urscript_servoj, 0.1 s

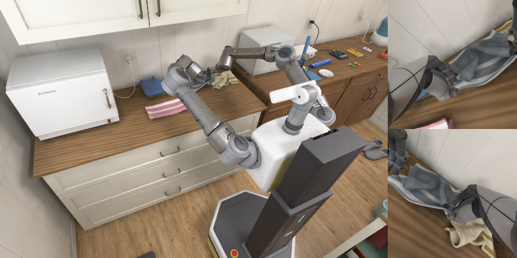R joints 106 36 -105 64 -94 48 -122, 800 -47 499, 7 0 -100, 100 1 7, 0, tips 18 47 134, 24 64 134, 6 57 137, -11 55 132. L joints 107 43 -111 68 -95 48 -116, 802 141 498, 7 2 -100, -99 -15 -7, 15, tips 16 -36 134, 25 -69 136, 6 -67 137, -11 -67 132. Torso joints 540. Base. Camera -358 633 1375, 63 -31 -71, -42 -91 3
servoj([1.8503, 0.6238, -1.8392, 1.1109, -1.6383, 0.8438, -2.1335]) # right
rq_move(255) # right
set_thumb([0.018, 0.047, 0.134]) # right
set_index([0.024, 0.064, 0.134]) # right
set_middle([0.006, 0.057, 0.137]) # right
set_ring([-0.011, 0.055, 0.132]) # right
servoj([1.8758, 0.7528, -1.9412, 1.1896, -1.6549, 0.8427, -2.0329]) # left
rq_move(217) # left
set_thumb([0.016, -0.036, 0.134]) # left
set_index([0.025, -0.069, 0.136]) # left
set_middle([0.006, -0.067, 0.137]) # left
set_ring([-0.011, -0.067, 0.132]) # left
set_torso([0.540])
set_base([0.000, 0.000, 0.0000])

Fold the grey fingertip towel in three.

set_thumb([0.019, 0.061, 0.129]) # right
set_index([0.023, 0.060, 0.133]) # right
set_middle([0.006, 0.049, 0.133]) # right
servoj([1.8691, 0.7546, -1.9382, 1.1832, -1.6585, 0.8268, -2.0641]) # left
rq_move(179) # left
set_thumb([0.015, -0.026, 0.134]) # left
set_index([0.025, -0.073, 0.136]) # left
set_middle([0.006, -0.075, 0.136]) # left
set_ring([-0.011, -0.073, 0.132]) # left
set_base([0.000, 0.000, 0.0001])
